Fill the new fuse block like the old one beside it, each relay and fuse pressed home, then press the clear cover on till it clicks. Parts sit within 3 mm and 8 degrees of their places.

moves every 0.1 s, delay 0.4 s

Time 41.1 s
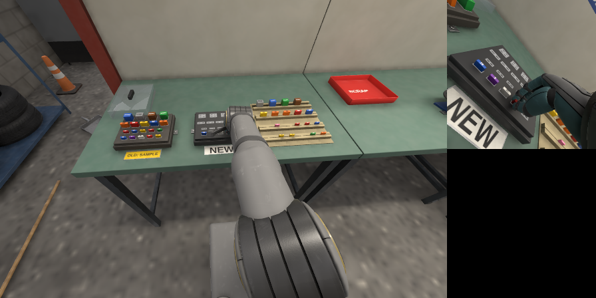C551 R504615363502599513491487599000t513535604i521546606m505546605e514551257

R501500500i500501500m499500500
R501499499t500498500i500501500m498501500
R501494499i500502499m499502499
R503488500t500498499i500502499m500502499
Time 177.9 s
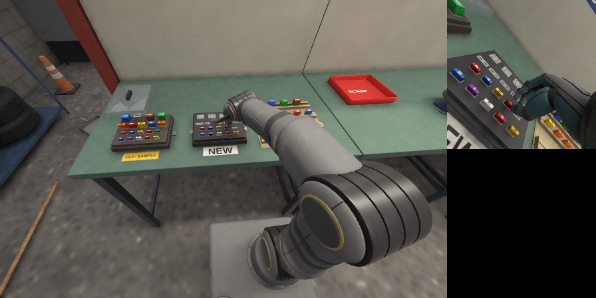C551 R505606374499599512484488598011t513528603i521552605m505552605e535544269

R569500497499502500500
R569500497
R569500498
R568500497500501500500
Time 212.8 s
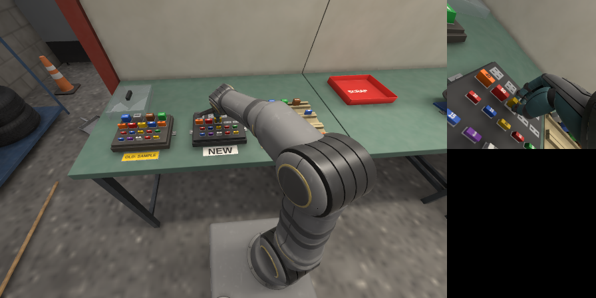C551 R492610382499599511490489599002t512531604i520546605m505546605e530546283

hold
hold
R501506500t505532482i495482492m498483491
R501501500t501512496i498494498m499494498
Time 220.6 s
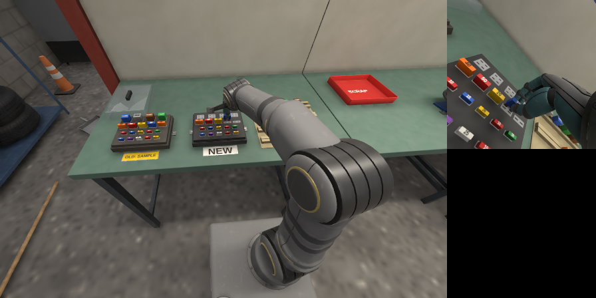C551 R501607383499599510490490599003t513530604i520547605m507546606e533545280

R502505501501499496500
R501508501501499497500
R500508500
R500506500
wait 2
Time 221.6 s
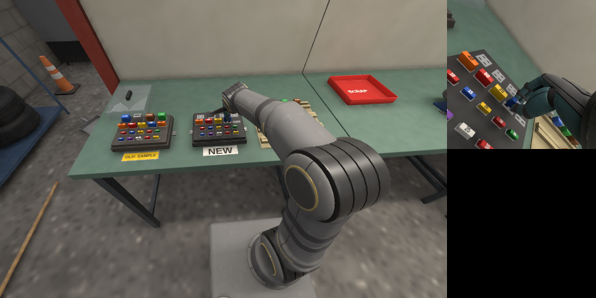C551 R502609383502599512488488599003t513530604i520547605m507546606e532545281

R501506500t506541472i495480490m496478485
R502510500i496479489m497477485
R502514500i498478488
R502516500
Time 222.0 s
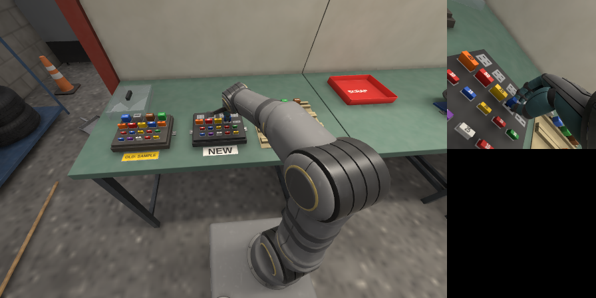C551 R501609383502599512488488599003t513531604i520547605m506546606e532545281

R502518499
hold
hold
R502513500
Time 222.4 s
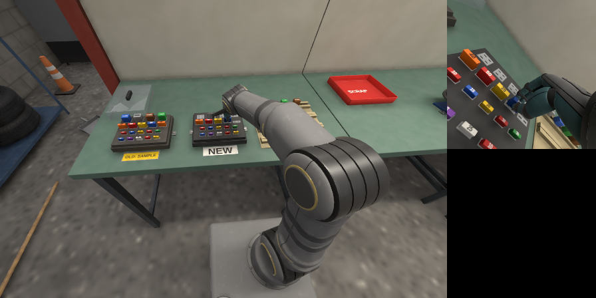C551 R502611383502599513488488599002t513532604i520547605m506547606e532545282

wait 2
R502506500t503523489i498488495m499487493
R502501500t500501500i500499500m500499500
R502499500t500499500i500501500m499501500
R501498500t499499500i499501500
R501494500t499499499i499502499m499501499
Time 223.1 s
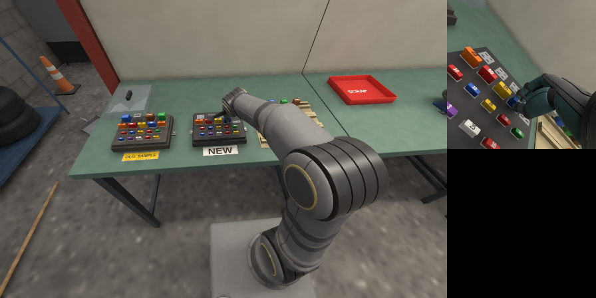C550 R501612384502599513488487598002t513532604i520547605m506547606e532546282

R503488501t499498499i499502499m499502499
R510480503t499494500i500506500m499507499
R521476506i500506500
R539480511500500501500i500503500m500504500
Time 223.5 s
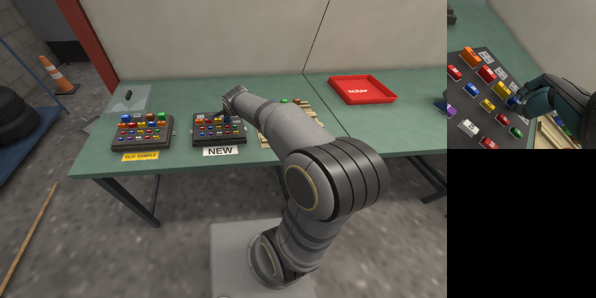C551 R502611383502599512488489599006t514530604i520549606m506549606e532545281

R555487515
R565494518500501501500i500499500m500499500
R569497519500501501500
R571499520
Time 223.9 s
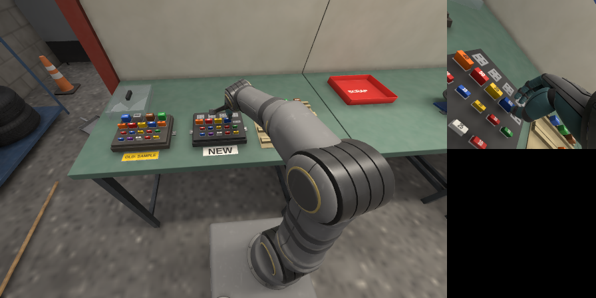C551 R506605384502599512488489599017t513525604i520555605m505555605e534545280

R571500520499500501500
R571500520
R570502519500500501500
R567509518
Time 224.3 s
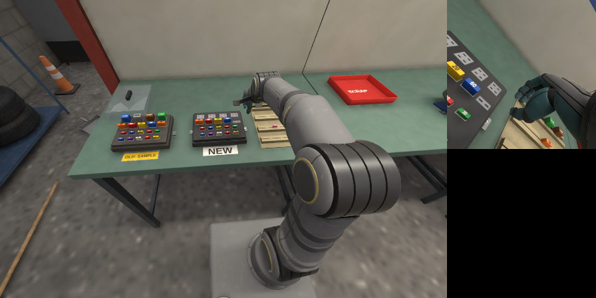C551 R524603389501599511489489599018t512524604i520555605m505555605e535545282

R562518517
R546527513500500500500
R529533508
R514530504
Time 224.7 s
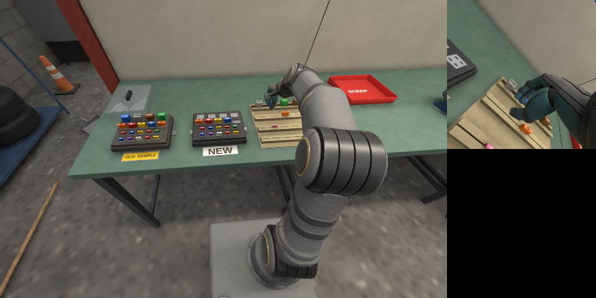C551 R547603396500599510490490599018t512524604i520554605m505555605e538548290

R506523501
R501514500
hold
hold
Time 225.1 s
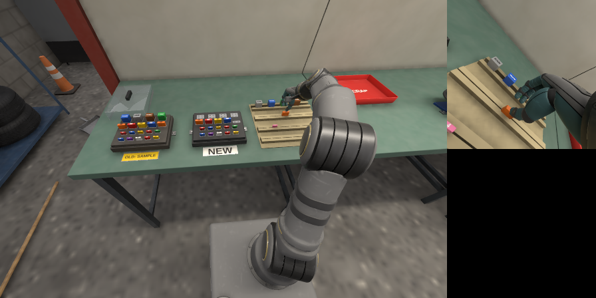C551 R565612401499599510490490599018t512524604i520554605m505555605e544552300

hold
hold
Rt500504500i500496500m500495500
hold
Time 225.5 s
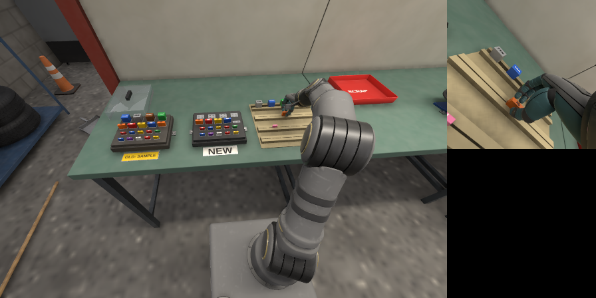C551 R566617402500599510490490599018t512524604i520554605m505555605e545553300

Ri500496500m500495500
Rt500503500i500496500m500495500
Rt500503500i500496500m500495500
Ri500496500m500495500
Rt500498500i500495500m500499500
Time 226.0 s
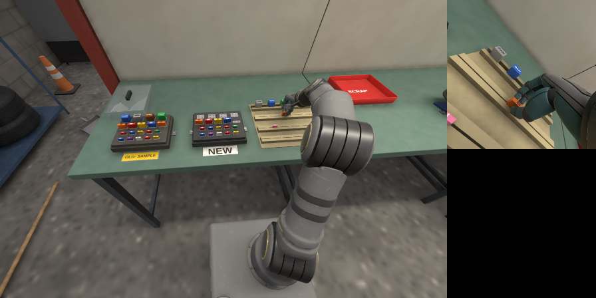C551 R566617401500599510490490599011t513527604i520551605m505550605e545552300

Rt500504499i500499499m500498498
Rt501512496i499496498m500495497
Rt502520493i498494497m499492496
R501495501t502520492i498492497m499491496
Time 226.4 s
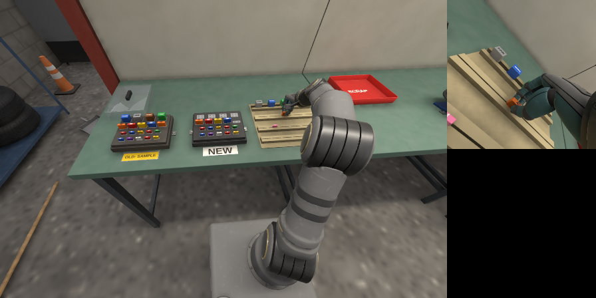C551 R566617402500599510490490599006t513528604i520548605m505547606e545552300

R501488501
R498478500t502518493i498491496m499490495
R494469499
R483465495
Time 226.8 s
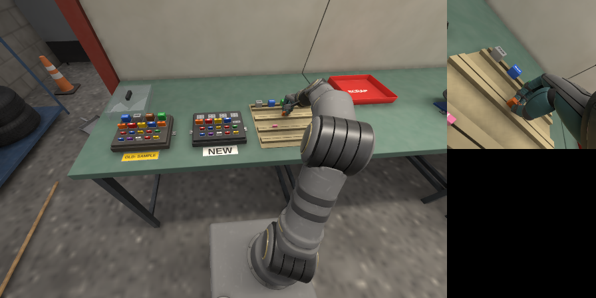C551 R566616402500599510490490599004t513530604i520547605m505546605e545552300

R469465491
R456471487
R447481484
R442490482
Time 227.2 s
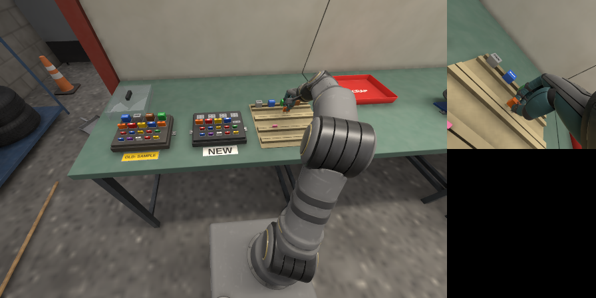C551 R564608401500599510490490599004t513530604i519547605m504546605e543551298

R440496482
R440499482500500501500
R440500482
R441501482
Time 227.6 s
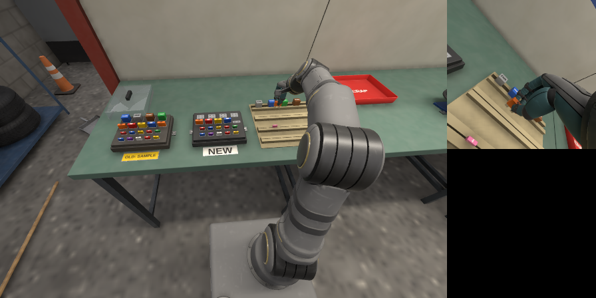C551 R550600397500599511490489599004t513530604i519547605m504546605e539548292

R441502483
R449506485
R460512488
R474516492t501518493
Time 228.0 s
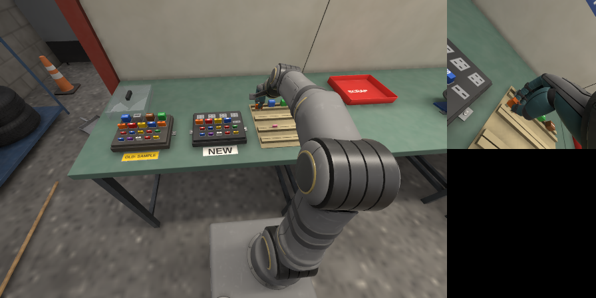C551 R527600389499599511490489599003t513530604i519547605m504546605e536545281

R486517496
R495514499
hold
hold
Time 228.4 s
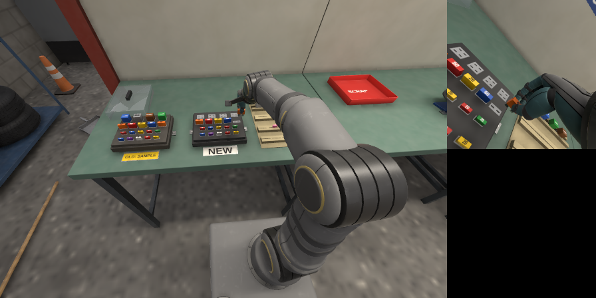C551 R512603385499599511490489599003t513530604i519547605m504546605e535545279

R501501500
hold
hold
R500501500500496499500
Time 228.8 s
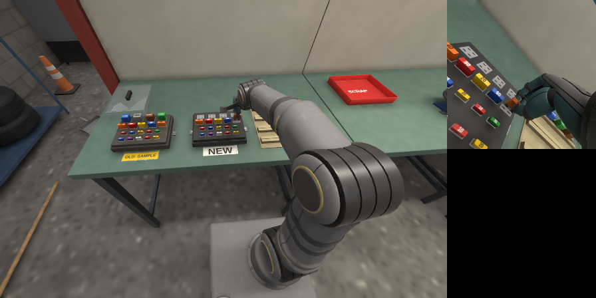C551 R511606384499599511490489599004t512530604i519547605m504546605e534545279

R499503500500493499500
R499507501500493499500t500518493
R500509501
R501508500
R501504500
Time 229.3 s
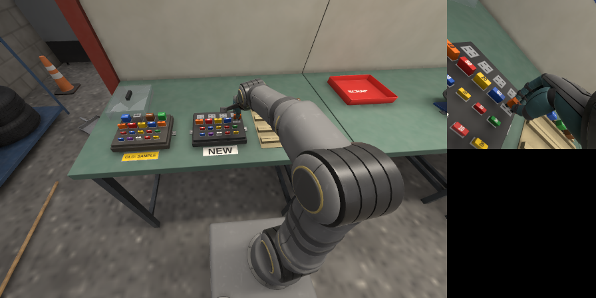C551 R511607384499599511486489599004t512530604i519547605m504546605e534545279

hold
hold
R501504500t503528486i498486494m500486492
R501506500t506538475i497480490m500480487
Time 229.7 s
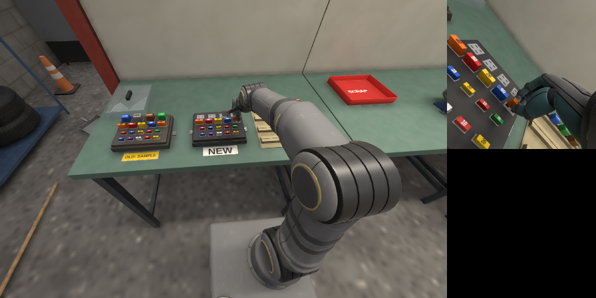C551 R511609384499599511483489598003t512530604i519547605m504546605e534545280

R501510500t506539474i497479489
R501513499m497479487
R501515499i496478488
R501517499m498479486
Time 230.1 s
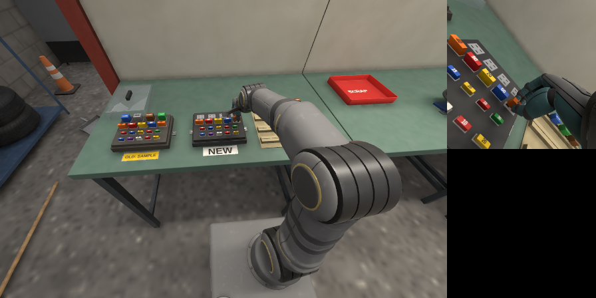C551 R511610384499599511483489598003t512531604i519547605m506546605e534545280

R501516500
Rt507538474
R501513499
hold
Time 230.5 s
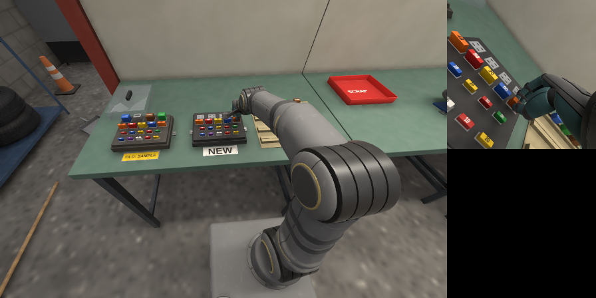C551 R511612384499599512483488598002t512532603i520547605m506546605e534545281

hold
R501506499t503522490i498488495m499488494
R500501499t500499500i500499500m500499500
R500499499i500501500m499500500
R500498499t499498500i499501500m499501500
R500494499i499501499m499501499
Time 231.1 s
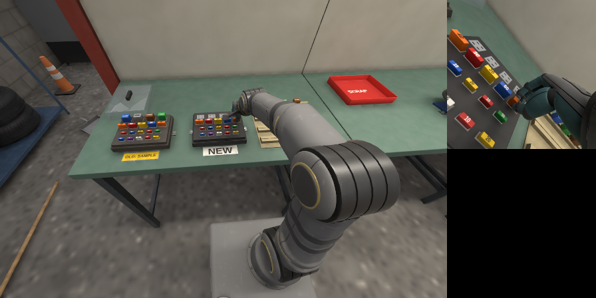C550 R511612384499599512483488598002t513532603i520548605m506547605e534545281

R501487500t500498499i499502499m500502499
R505479504t500492500i500508499m500509499
R511474509t500488501i500514500m499515499
R524477520500501500500i500510500m500511500
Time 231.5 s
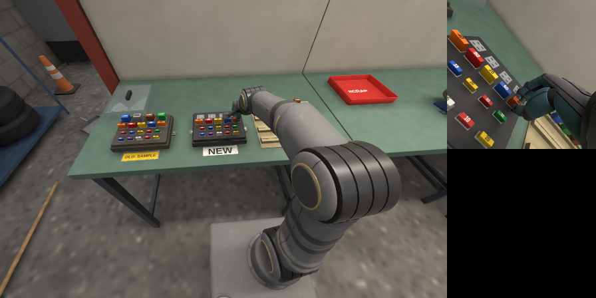C551 R511611384500599511483489598008t513530603i520551606m506550606e534545280

R536483529499502500500m500505500
R544490536
R548496539500502501500i500499501
R549499540501502501500
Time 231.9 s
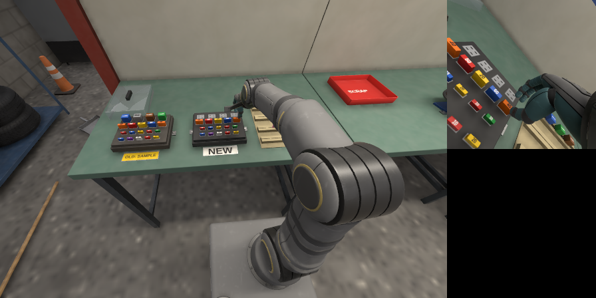C551 R514604386500599511483489598029t513520604i520562605m505562605e535545281

R549500540501503500500t500499500
R549501540
R548504539500502500500
R546513537500502500500
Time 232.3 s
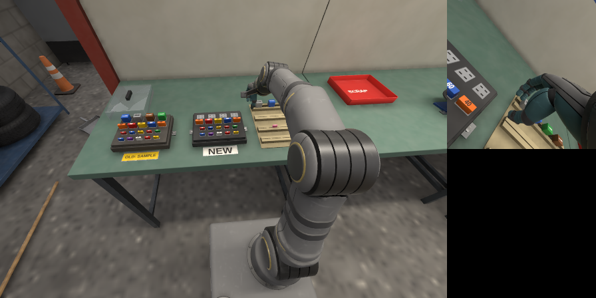C551 R527601397499600510485490598032t513518604i520562605m506562605e535547288

R541522533501502500500
R530529524501502500500
R519531515
R509527507
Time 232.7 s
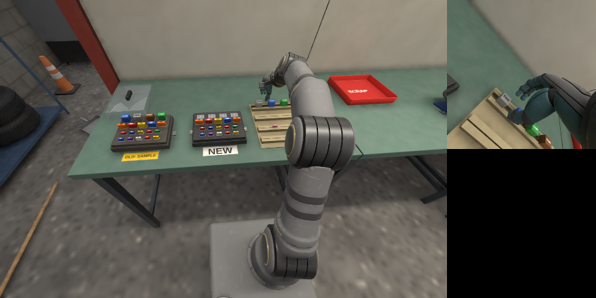C551 R543602411499600510488490599032t513517604i520561606m506562605e538553302

R503521503
R501513500
hold
hold
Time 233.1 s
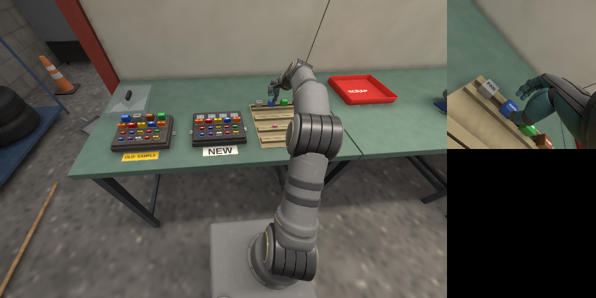C551 R552611419499599510489490599032t513517604i520561606m506562605e543560312

hold
Rt500502501i500496500m500498501
Rt500504501i500494500m500496501
Ri500493499m500496500
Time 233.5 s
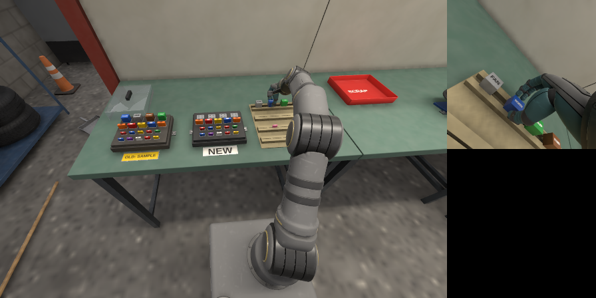C551 R553616419500599510490490599032t513517604i520561606m506562605e543561313

Rt500506500i500493500m500494500
Rt500506500i500494500m500494500
Rt500506499i500495500
Rt500500499i500500499m500494499
Rt500507498i499495498m500497498
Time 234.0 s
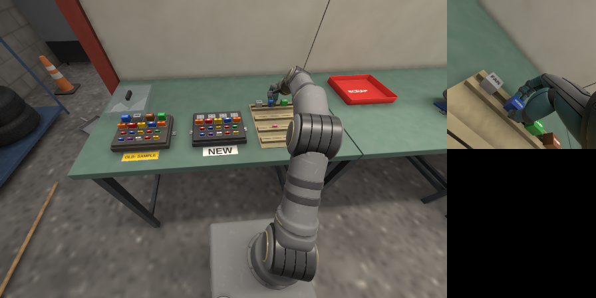C551 R553616419500599510490490599025t513520605i520556606m506559606e543561313

Rt501515496i499492497m499495497
Rt502523493i498489497m499493497
R500498500t502523493i498488497m499492497
R500492501t503522492
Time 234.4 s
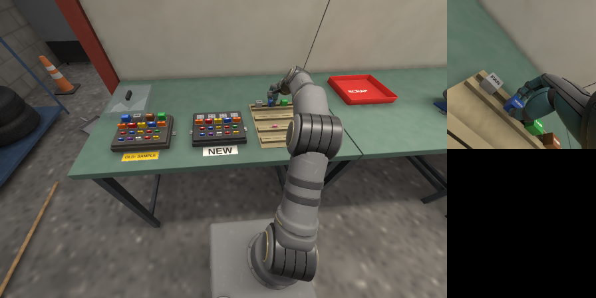C551 R553615419500599510490490599019t513521605i520553606m506553606e543561313

R500483501i498488496m500491496
R496472499
R490464497
R474462491
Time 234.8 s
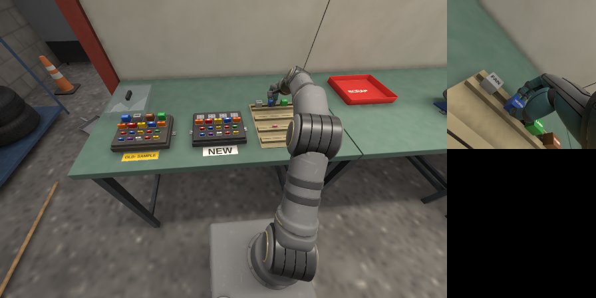C551 R553615419499599510490490599017t512524605i520553606m505554605e543561313

R459466486
R447476482
R440486480
R437494479
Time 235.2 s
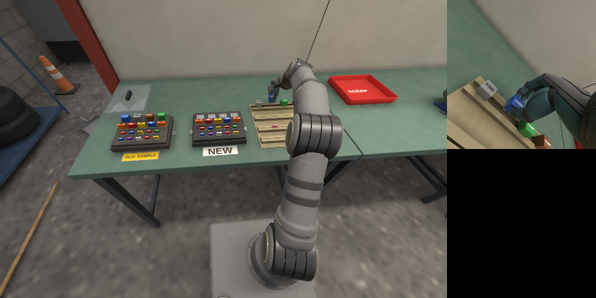C551 R552608419500599510490490599016t512524604i520552606m506553605e542560312

R436497479
R436499478
R436499478
R436499478
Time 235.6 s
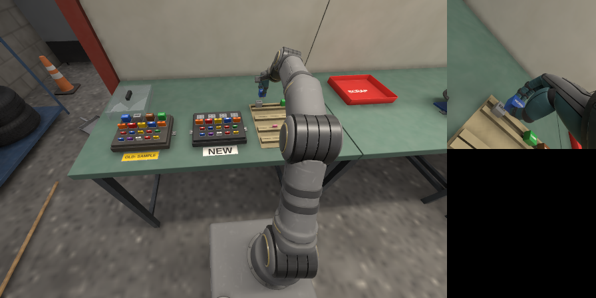C551 R536599413500599511490489599016t512524604i520552606m506553605e536554305

R436500479
R437500479
R437500479
R438501479
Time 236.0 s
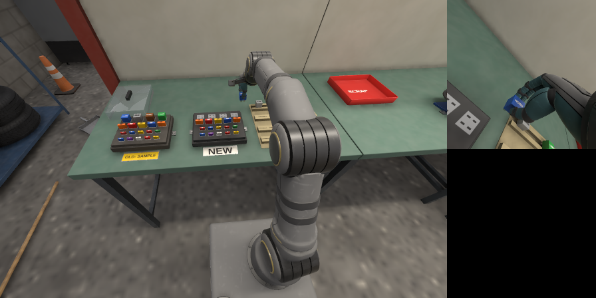C551 R512598405500599511490489599016t512524604i520552606m506553605e528550296

R441504480e479503495
R452511484
R465516488
R481518493
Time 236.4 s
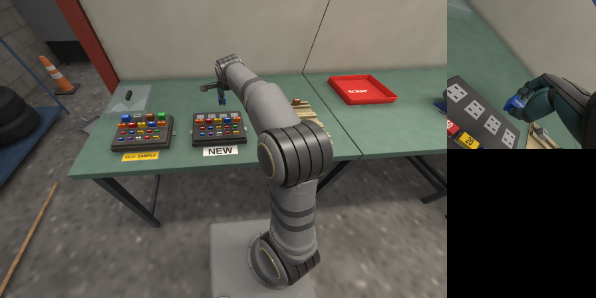C551 R493598398500599511490489599016t512524604i520552606m506553605e524550294

R492516497
R498511499
hold
hold
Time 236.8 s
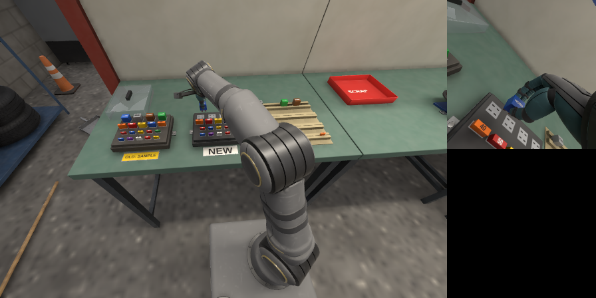C551 R475602392500599510490490599016t512524604i520552606m506553605e517551292

hold
hold
hold
R501499501
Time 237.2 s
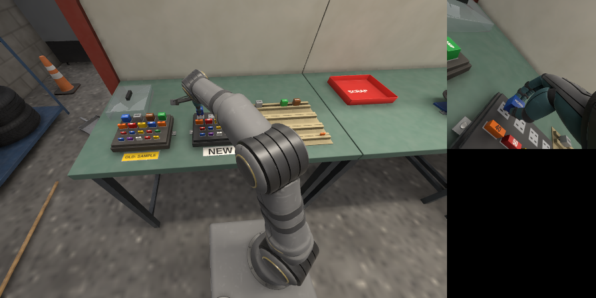C551 R473606391500599510490490599016t512524604i520552606m506553605e517552293

R502499501
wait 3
R500501500500503501500
R499503500501506502500
R499507500
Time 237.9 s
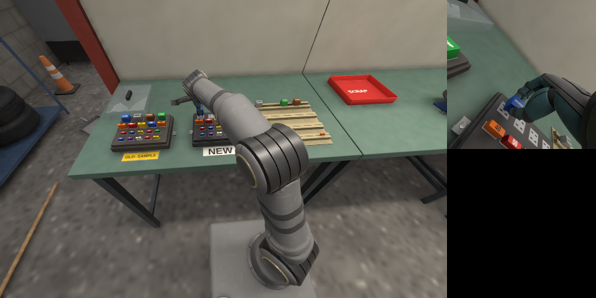C551 R473606391499599510490490599016t512524604i520552606m506553605e517552293

R500509500
R501508500
hold
hold
hold
